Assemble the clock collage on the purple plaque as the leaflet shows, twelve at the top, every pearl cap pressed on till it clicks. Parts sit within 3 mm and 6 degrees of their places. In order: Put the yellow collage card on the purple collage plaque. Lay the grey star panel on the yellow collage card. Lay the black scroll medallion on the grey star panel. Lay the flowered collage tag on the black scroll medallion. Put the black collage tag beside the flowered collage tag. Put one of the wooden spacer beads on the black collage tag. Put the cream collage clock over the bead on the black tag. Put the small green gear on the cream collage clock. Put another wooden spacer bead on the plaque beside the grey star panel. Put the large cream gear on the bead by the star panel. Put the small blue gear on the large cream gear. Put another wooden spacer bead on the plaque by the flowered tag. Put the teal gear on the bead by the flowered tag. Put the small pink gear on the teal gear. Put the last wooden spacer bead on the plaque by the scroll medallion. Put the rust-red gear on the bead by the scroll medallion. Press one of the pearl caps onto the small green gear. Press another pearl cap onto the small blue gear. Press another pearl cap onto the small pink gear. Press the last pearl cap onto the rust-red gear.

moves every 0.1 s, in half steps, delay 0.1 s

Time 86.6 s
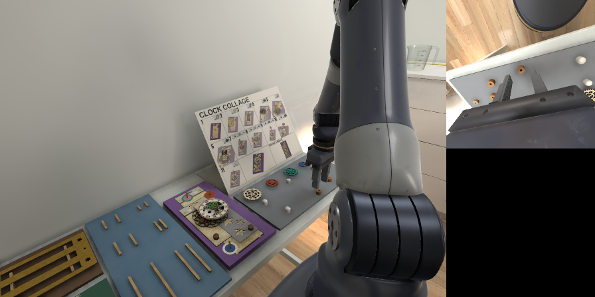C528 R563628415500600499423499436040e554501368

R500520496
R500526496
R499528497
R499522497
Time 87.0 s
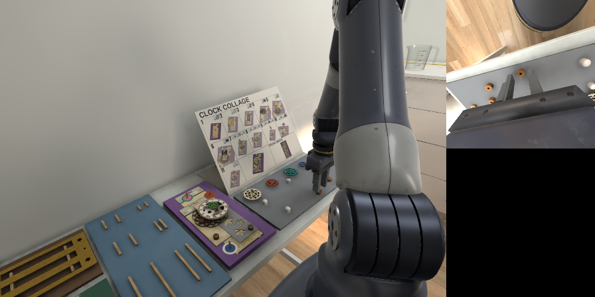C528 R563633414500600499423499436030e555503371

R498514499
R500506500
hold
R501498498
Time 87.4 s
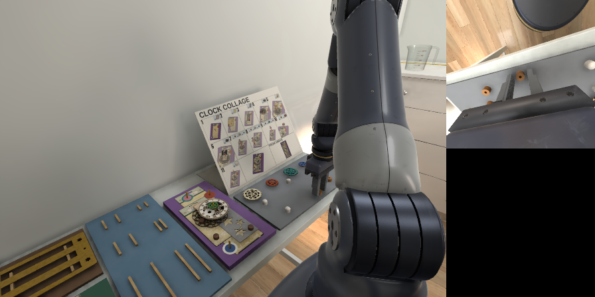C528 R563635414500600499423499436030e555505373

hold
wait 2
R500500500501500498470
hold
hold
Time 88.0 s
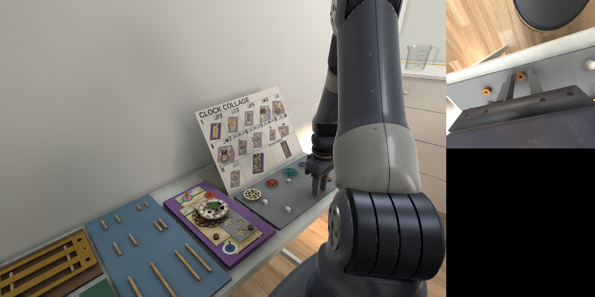C528 R563635414501600500423500436018e555504373

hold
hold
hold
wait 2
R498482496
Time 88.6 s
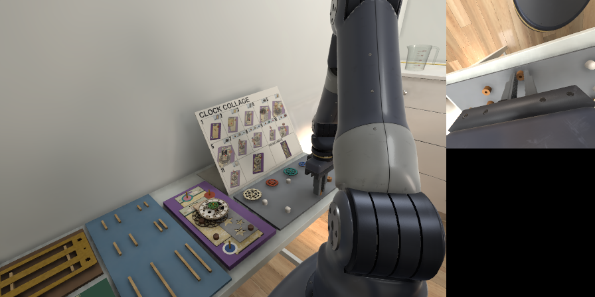C528 R563635414501600499423500436017e555504373

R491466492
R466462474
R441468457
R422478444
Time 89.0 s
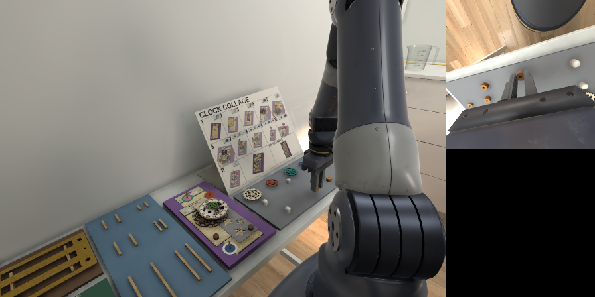C528 R556628409501600500423501436017e550498366

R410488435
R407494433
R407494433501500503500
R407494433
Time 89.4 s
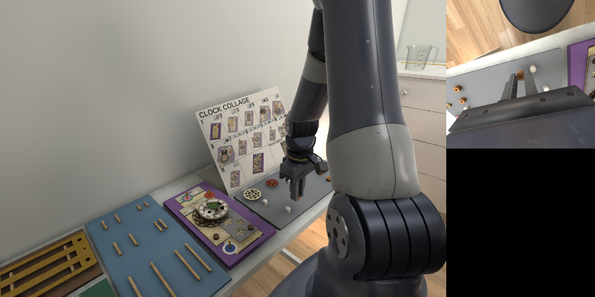C528 R536626395501600500423501436017e539493357

R406494430
R406496430
R405496432
R403496431
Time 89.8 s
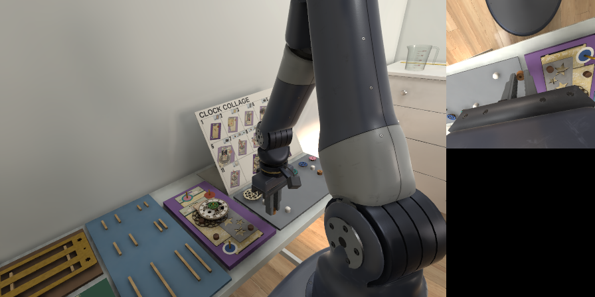C528 R513625378501600501423501436017e528490349

R407494433
R409494434498500503500
R416496438
R437498453
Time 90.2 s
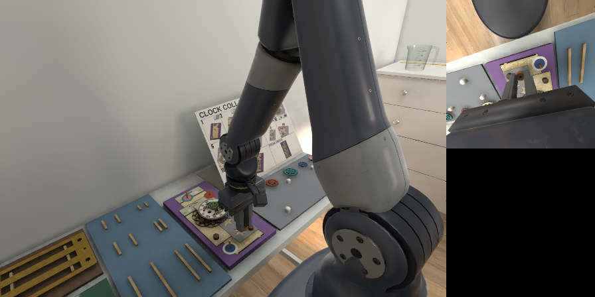C528 R495624364501600500423501436017e519489340

R459498472
R477498487
hold
hold
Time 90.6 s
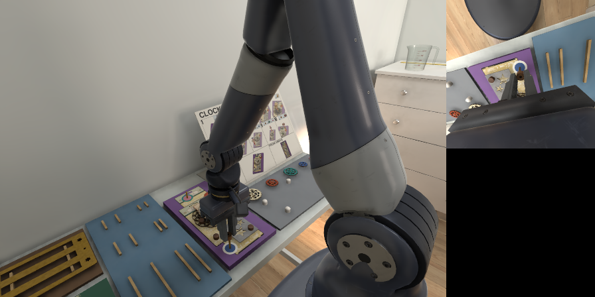C528 R491624362500600500423500436017e516489338

hold
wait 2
R503500502
hold
hold
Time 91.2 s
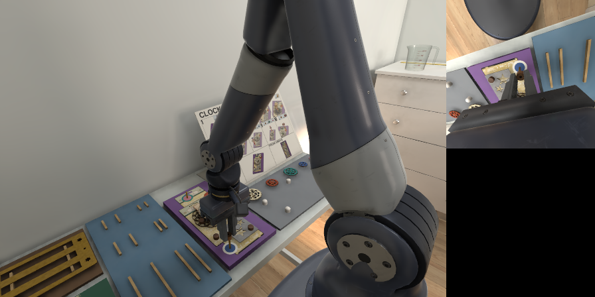C528 R491624362500600500423500436017e516489338

hold
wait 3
R503506499
R503510499501498498500
R503512499
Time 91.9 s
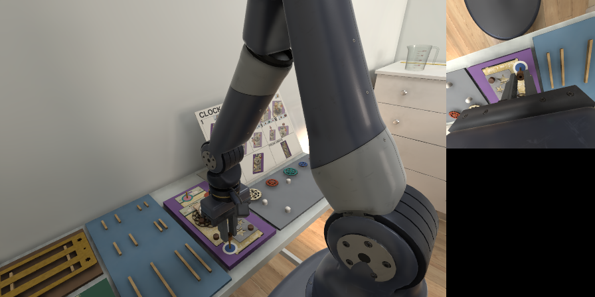C528 R491626362501600500424501436017e515490339

R502510501
R502510501
R500510500
R501514498
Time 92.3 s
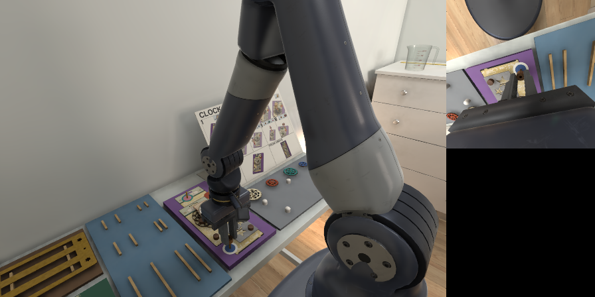C528 R491628362501600500424501435017e513491341

R503518499
R502522501
R502522501
R500514500
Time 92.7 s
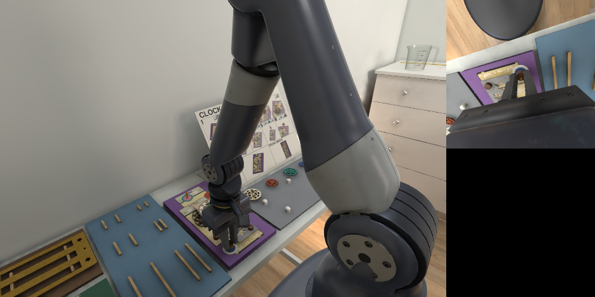C528 R491632362501600500424501435017e510494344

R501506498
hold
hold
R502502501500500500540
R502502501500500500540
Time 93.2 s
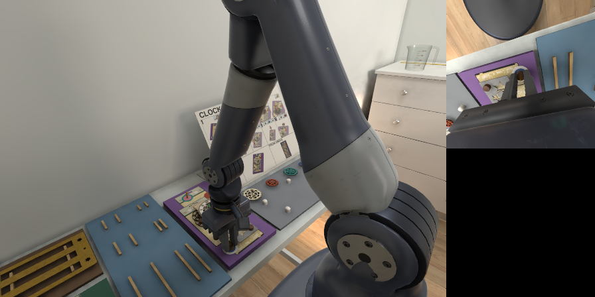C528 R491633362501600500424501435017e509494345

R500502500500500500540
R501500498500500500540
R503500499500500500540
R502500501500500500532
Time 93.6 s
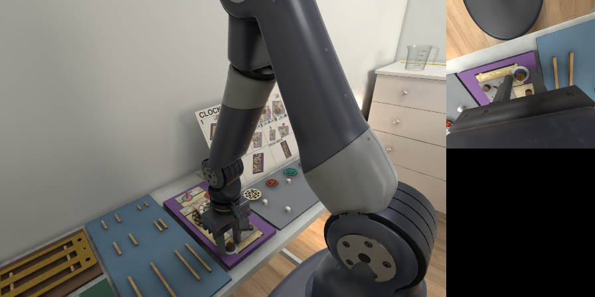C528 R491633362501600500424501435049e509494345

hold
hold
hold
hold
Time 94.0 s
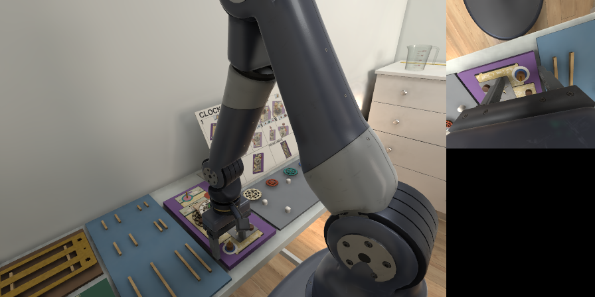C528 R491634362501600500424501435076e509495345

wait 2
R501490498
R501478498
R503460502
R504442509
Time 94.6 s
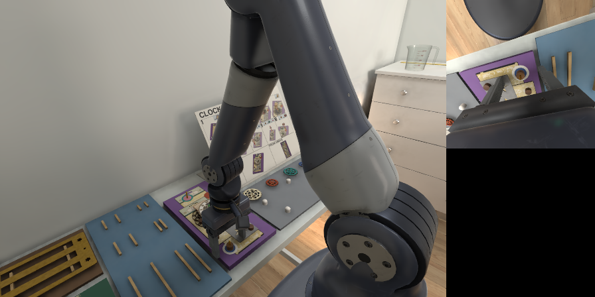C528 R491629362501600500424501435076e512492342

R510442527
R520466550
R526492575
R530508589
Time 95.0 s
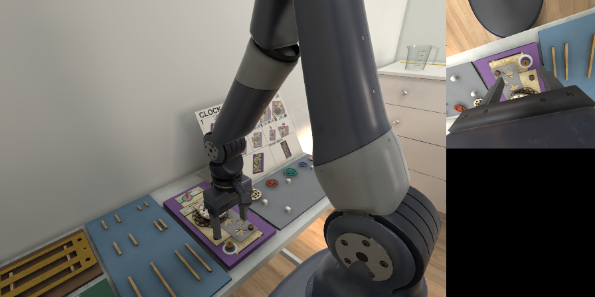C528 R495621372501600500424501435076e520489341

R534516598
R536518599
R536518599
R535516596
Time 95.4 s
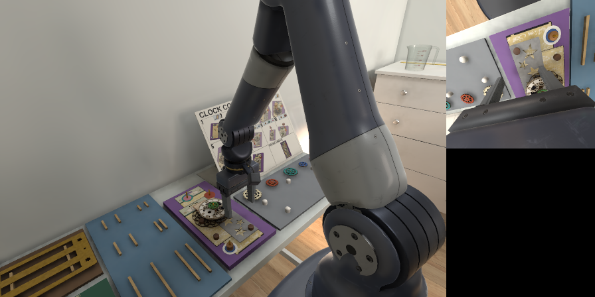C528 R502624393501600500424500435076e522494355

R533516595
R533516588
R527514573
R518508549
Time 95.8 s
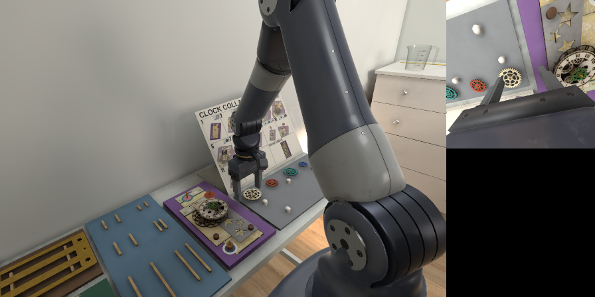C528 R509628412501600500424500435076e525501367

R508502526
R504500509
R502500501
hold
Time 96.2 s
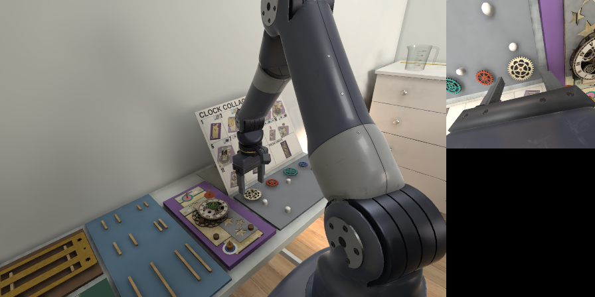C528 R510628416501600500424501435076e525502369

hold
hold
hold
R501498498
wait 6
R500508496500502500500
R502518492
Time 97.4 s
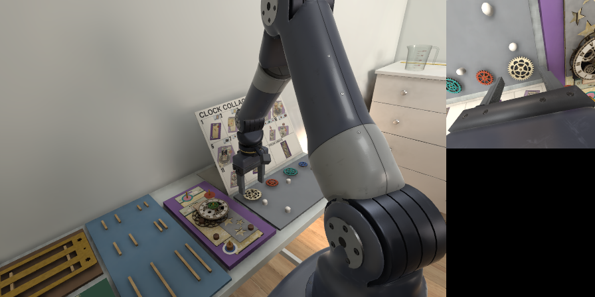C528 R510629416501600500423501436076e525503369

R503526495
R504528498
R501522498
R501514498
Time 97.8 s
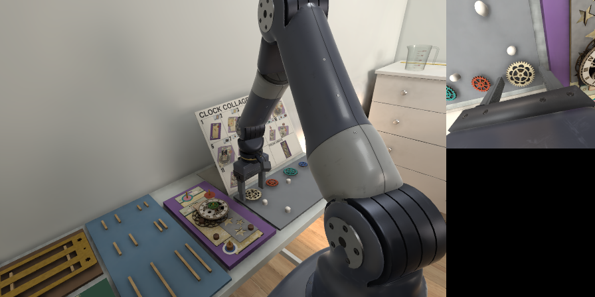C528 R510635415501600500423501436076e524505372

hold
hold
hold
R501500498500500500460
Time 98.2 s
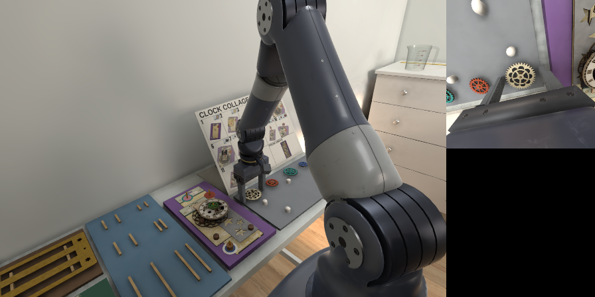C528 R510635415501600500423501436075e524506372

R501500498500500500460
R500500500500500500460
R500498500500500500460
R501498498500500500490
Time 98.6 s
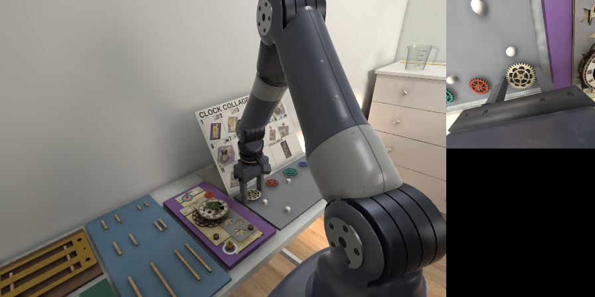C528 R510635415501600500423501436059e524506372

R501498498500500500490
R500500500500500500490
hold
hold
R501498498
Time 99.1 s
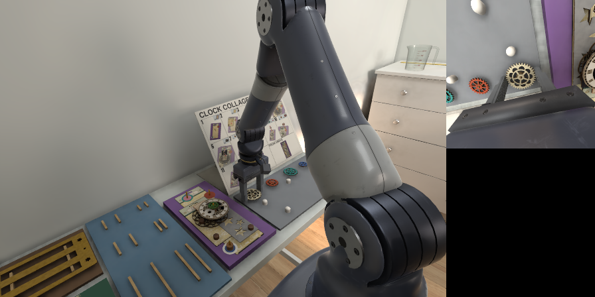C528 R510635415501600500423501436059e524506372

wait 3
R501484498
R500466496
R493452480
R487448458
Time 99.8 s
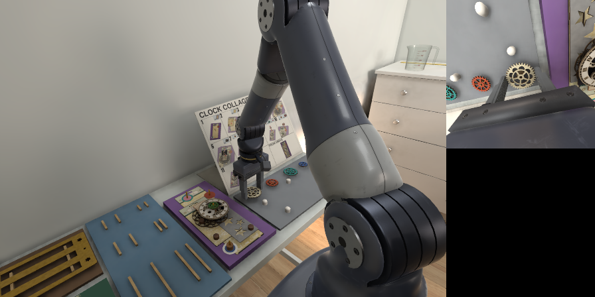C528 R510631414501600500423501436059e525502368

R476466429
R467488408
R463498399
R464500394499500502500
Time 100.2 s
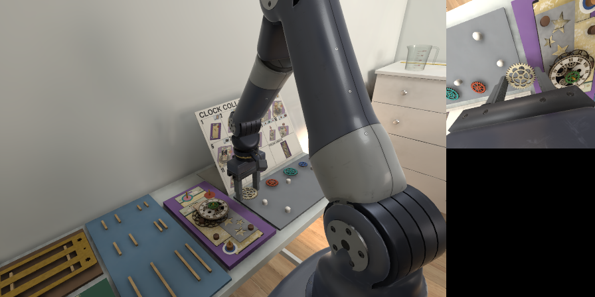C528 R503625395502600501423502436059e522495356

R464500394
R463498399
R464500401
R467502408
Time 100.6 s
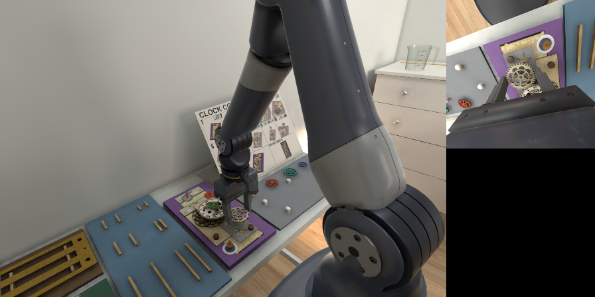C528 R495625372501600501423502436059e517491344

R477504432
R485506457
R493506480
hold
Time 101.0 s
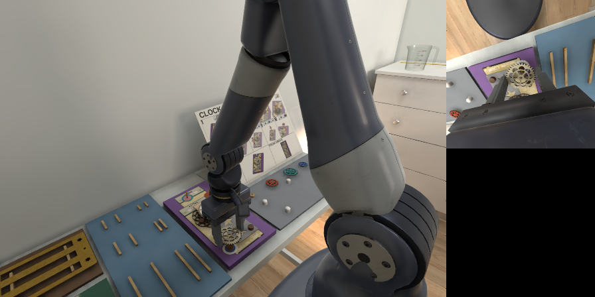C528 R491626361501600500423501436059e514490339

hold
hold
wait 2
R501500503
hold
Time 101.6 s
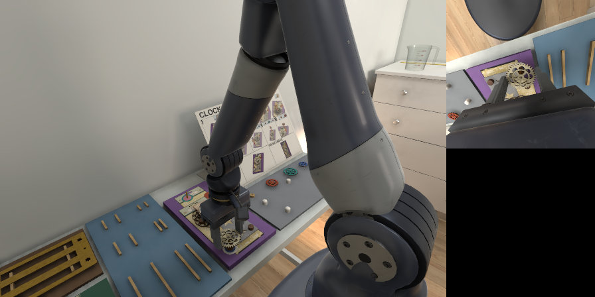C528 R491626362501600500423501436059e514490340

hold
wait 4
R503504499
R504508500497500501500
R504508500
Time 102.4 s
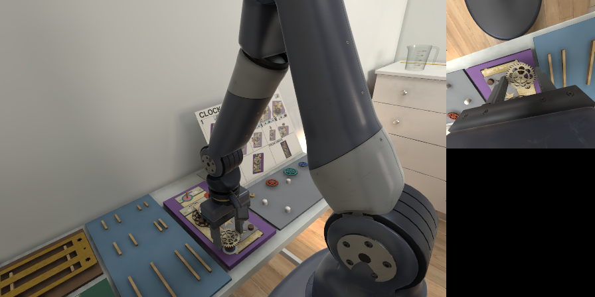C528 R491627361501600500423501436059e514491341

R502508501
R501510498
R500512500
R500514500
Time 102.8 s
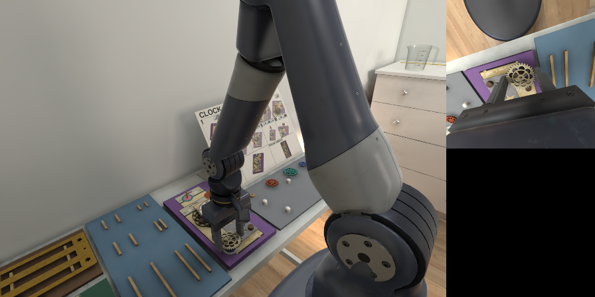C528 R491629362501600499423500436059e512492343

R502514501
R502510501
R502506501
hold
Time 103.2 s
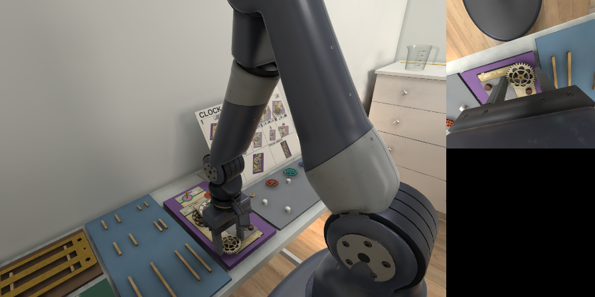C528 R491632362501600499423500436059e510494345

hold
R500500500500500500511
hold
hold
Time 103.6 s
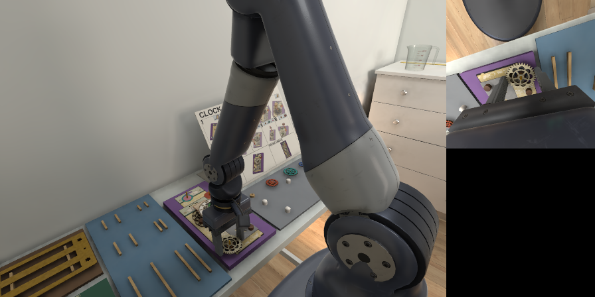C528 R491632362501600499423500436069e510494345

R503500499
hold
hold
R500498500
R502484501
